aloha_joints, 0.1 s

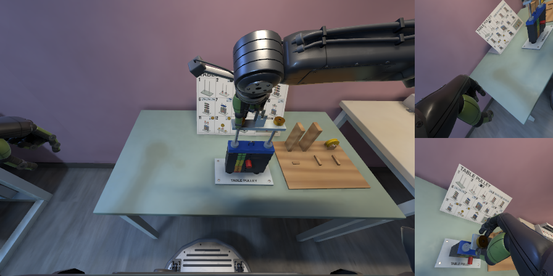R joints 119 30 -97 121 80 -95 107, 426 -89 295, 0 0 -100, 94 -34 0, 31, tips 13 23 124, 24 68 125, 5 68 124, -10 42 57, -22 42 51. L joints 59 117 -49 126 117 -55 -14, 311 397 276, 0 -1 -100, -90 43 -1, 23, tips 15 -20 125, 15 -74 125, 6 -43 74, -10 -40 66, -21 -39 60. Torso joints 339. Base. Head 0 49. Camera 99 2 585, 66 0 -75, 0 -100 0
[1.027, 2.047, -0.861, 2.199, 2.045, -0.963, -0.240, 0.24, 0.015, -0.020, 0.125, 0.015, -0.074, 0.125, 0.006, -0.043, 0.074, -0.010, -0.040, 0.066, -0.021, -0.039, 0.060, 2.070, 0.526, -1.697, 2.103, 1.391, -1.664, 1.875, 0.32, 0.013, 0.023, 0.124, 0.024, 0.068, 0.125, 0.005, 0.068, 0.124, -0.010, 0.042, 0.057, -0.022, 0.042, 0.051, 0.339, 0.000, 0.000, 0.000, 0.001, 0.848]

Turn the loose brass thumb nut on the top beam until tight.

[1.026, 2.047, -0.860, 2.200, 2.044, -0.964, -0.239, 0.24, 0.015, -0.020, 0.125, 0.015, -0.074, 0.125, 0.006, -0.043, 0.074, -0.010, -0.040, 0.065, -0.021, -0.039, 0.060, 2.070, 0.525, -1.697, 2.103, 1.392, -1.665, 1.876, 0.42, 0.015, 0.019, 0.124, 0.024, 0.073, 0.125, 0.006, 0.072, 0.124, -0.010, 0.040, 0.064, -0.022, 0.041, 0.055, 0.339, 0.000, 0.000, 0.000, 0.002, 0.848]
